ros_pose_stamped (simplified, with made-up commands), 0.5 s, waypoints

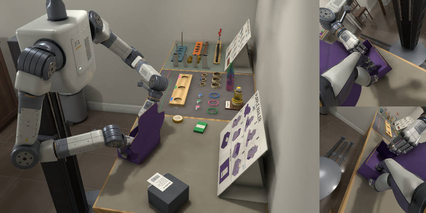R 287 -65 850, 1 1 -100, 22 98 1, 4, tips 16 42 122, 20 61 125, 4 60 124, -12 62 120, -28 60 108. L 342 107 902, 3 10 -99, 42 90 10, 13, tips 16 -32 124, 22 -60 124, 4 -60 123, -12 -59 120, -27 -64 109. Base. Camera 674 -1061 1765, -19 83 -53, 98 20 -3
right_pose: {position: {x: 0.2870, y: -0.0646, z: 0.8497}, orientation: {x: 0.110, y: 0.994, z: 0.005, w: 0.004}}
right_gripper: {position: 0.0039}
right_thumb: {thumb_x: 0.0157, thumb_y: 0.0415, thumb_z: 0.1216}
right_index: {index_x: 0.0203, index_y: 0.0609, index_z: 0.1246}
right_middle: {middle_x: 0.0041, middle_y: 0.0599, middle_z: 0.1236}
right_ring: {ring_x: -0.0120, ring_y: 0.0619, ring_z: 0.1203}
right_little: {little_x: -0.0276, little_y: 0.0599, little_z: 0.1083}
left_pose: {position: {x: 0.3421, y: 0.1068, z: 0.9019}, orientation: {x: 0.218, y: 0.975, z: 0.051, w: 0.003}}
left_gripper: {position: 0.0133}
left_thumb: {thumb_x: 0.0163, thumb_y: -0.0318, thumb_z: 0.1241}
left_index: {index_x: 0.0219, index_y: -0.0605, index_z: 0.1244}
left_middle: {middle_x: 0.0041, middle_y: -0.0596, middle_z: 0.1229}
left_ring: {ring_x: -0.0124, ring_y: -0.0588, ring_z: 0.1205}
left_little: {little_x: -0.0269, little_y: -0.0644, little_z: 0.1089}
base: {forward: 0.0000, left: 0.0000, turn_left: 0.000}

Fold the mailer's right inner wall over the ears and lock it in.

right_pose: {position: {x: 0.2871, y: -0.0644, z: 0.8480}, orientation: {x: 0.108, y: 0.994, z: -0.001, w: 0.000}}
right_gripper: {position: 0.0000}
right_thumb: {thumb_x: 0.0169, thumb_y: 0.0593, thumb_z: 0.1136}
right_index: {index_x: 0.0202, index_y: 0.0489, index_z: 0.1206}
right_middle: {middle_x: 0.0042, middle_y: 0.0550, middle_z: 0.1217}
right_ring: {ring_x: -0.0120, ring_y: 0.0613, ring_z: 0.1203}
right_little: {little_x: -0.0271, little_y: 0.0600, little_z: 0.1084}
left_pose: {position: {x: 0.3506, y: 0.0904, z: 0.9256}, orientation: {x: 0.092, y: 0.996, z: 0.012, w: -0.005}}
left_gripper: {position: 0.0177}
left_thumb: {thumb_x: 0.0153, thumb_y: -0.0303, thumb_z: 0.1245}
left_index: {index_x: 0.0211, index_y: -0.0629, index_z: 0.1254}
left_middle: {middle_x: 0.0041, middle_y: -0.0627, middle_z: 0.1251}
left_ring: {ring_x: -0.0125, ring_y: -0.0635, ring_z: 0.1216}
left_little: {little_x: -0.0274, little_y: -0.0657, little_z: 0.1089}
base: {forward: 0.0000, left: -0.0001, turn_left: 0.000}
